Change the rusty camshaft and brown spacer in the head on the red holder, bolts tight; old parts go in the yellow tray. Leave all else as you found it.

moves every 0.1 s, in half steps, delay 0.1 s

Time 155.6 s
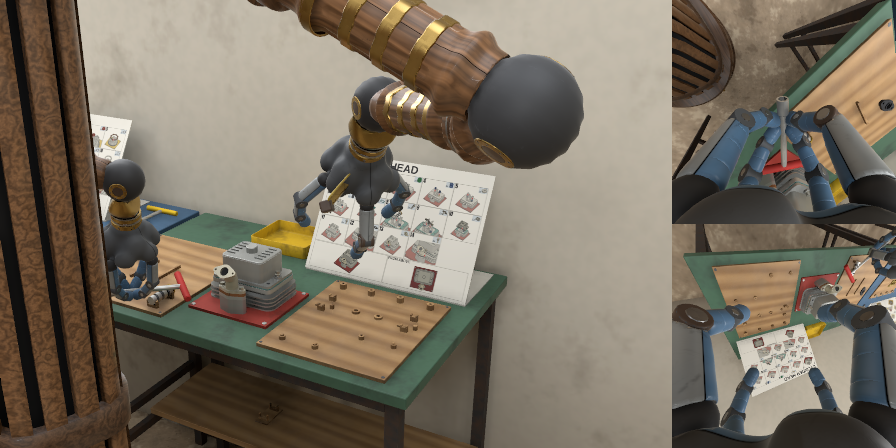C521 R505621573484582555478442579129t500425679i574500679m500574679r426500679e545543436 L392682629490596527411480540010t500515677i514496677m503485677r488503676e302576606

L510436526492502496500t503478485
R502498506 L513428536488502496500t503478485
R512492520 L517426540488504494500t503478485
R523484536498502502500 L521428538490504492500t503478485m487535473
R529482544496504504500 L529432536494506490500t503478485
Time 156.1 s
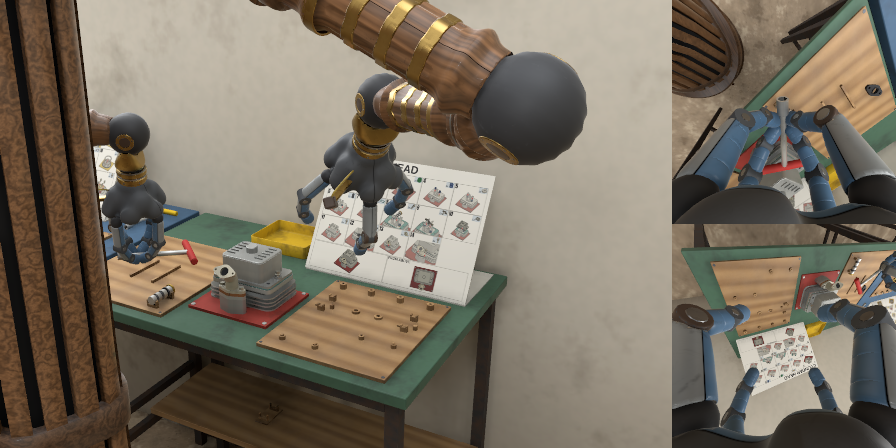C521 R508619577484582555479443579129t500425679i574500679m500574679r426500679e549543441 L396663637495598518411488544010t500515677i514496677m503485677r488503676e299571612

R531482546498504504500 L542436531498508484500t503478485
R533482548498502504500 L558442525504512478500t503478485e498492518
R531480546498502504500 L570450519512514472500t503478485e500494512
R531480546500504504500 L580460513516514468500t503478485m487535473
R533480546500504504500 L584466509517514466500t503478485m486535473
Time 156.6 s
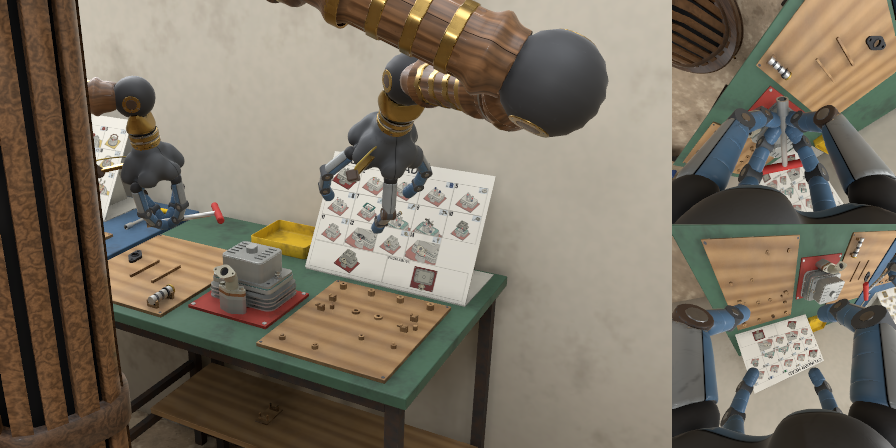C521 R517615591481583553484444581129t500425679i574500679m500574679r426500679e557539454 L415648644518596521416503554010t500515677i514496677m503485677r488503676e300570615

R533480546498502504500 L586468507519516464500t503478485
R533480548498502504500 L588470507519516464500t503478485
R533482548498504502500 L586472509519516464500t504478485
R533482548498504502500 L586472509519516464500t504478485
R531480548500504504500 L588476507519516464500t504478485
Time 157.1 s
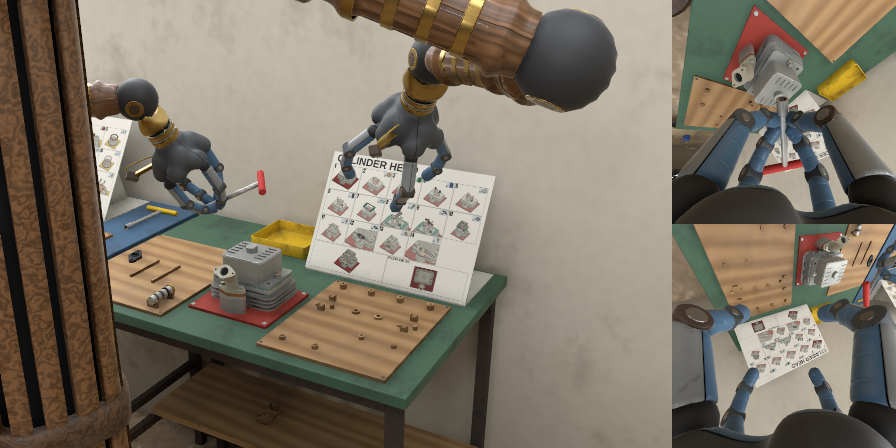C521 R527610604480583551488446583129t500425679i574500679m500574679r426500679e562535467 L441640647550581531429518567010t500515677i514496677m503485677r488503676e302574612

R531480546500504504500e515484544 L590480505521514464500t504478485m485535472e522526486
R533480546498504504500 L590486503521514462500t504478485e528532482
R533480548 L590492499521516462500t504478485
R531482548498502504500 L588496499521514464500t504478485
R531480544498504504500 L584500497521514466500t504478485
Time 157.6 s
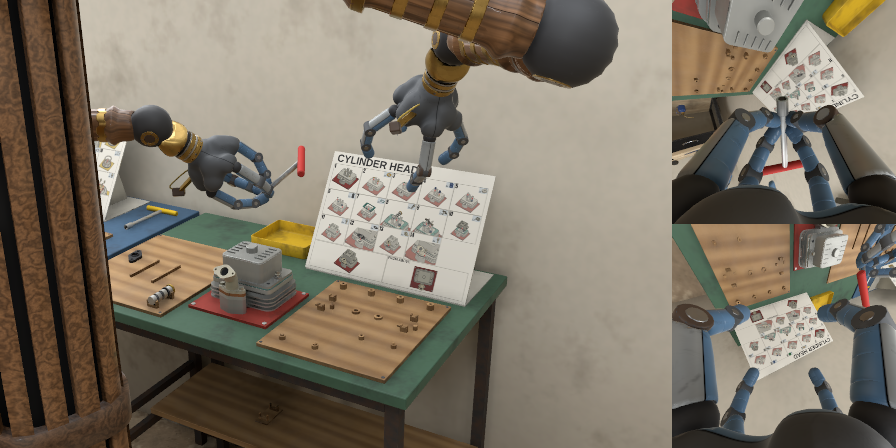C521 R536605617477583550493447585129t500425679i574500679m500574679r426500679e566531480 L467636649577553535446525580010t500515677i514496677m503485677r488503676e311583607

R525482536 L584506495522514468500t504478485m484535472
R516488526500502500500 L584510495520512468500t504478485
L584514491520512468500t504478485
R500498500 L584518491522512468500t504478485r527479478
R498498496502500500500 L586520491522512468500t504478485
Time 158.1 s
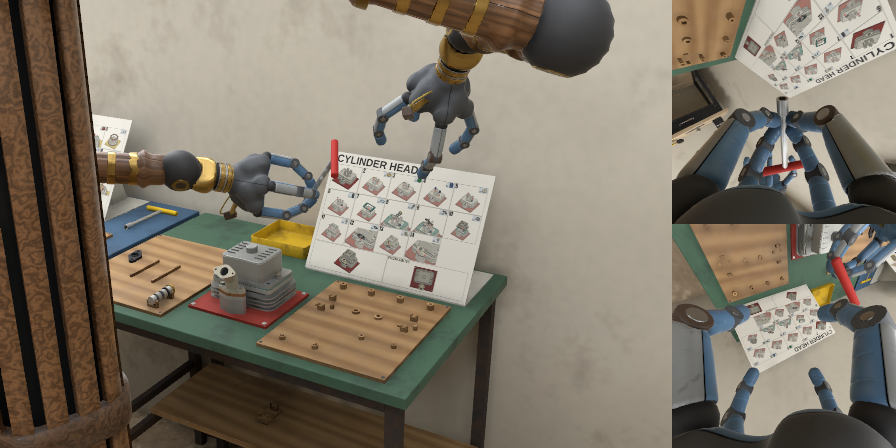C521 R541602624477584550495448585129t500425679i574500679m500574679r426500679e567530485 L491638648592521532464522591010t500515677i514496677m503485677r488503676e329598593

L578518491518510472500t504478485
L560514491514508478500t504478485m483535472
L538510495510506484500t505478485
L518506498t505478485
Lt505478485
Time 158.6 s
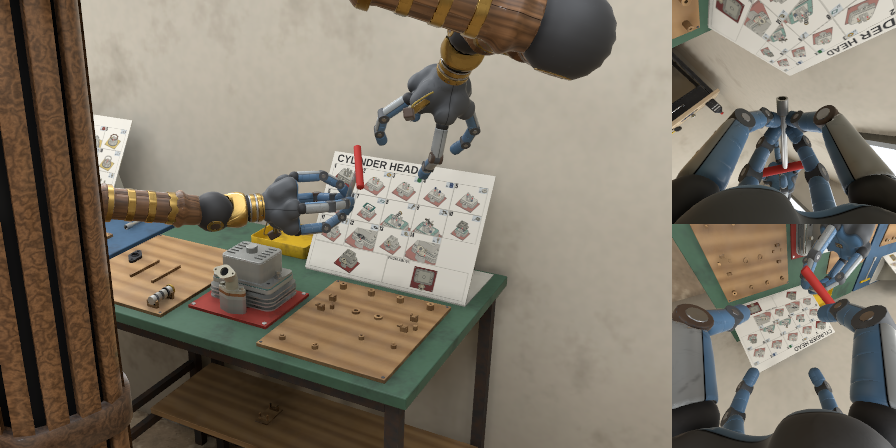C521 R541602623477583551495447585129t500425679i574500679m500574679r426500679e567531485 L506640646596499527473517595010t500515677i514496677m502485677r488503675e349606585

Lt505478485
R496498500 Lt505478485
Lt505478485
Lt505478485
Lt505478485m482535472
Lt505478484m482535471
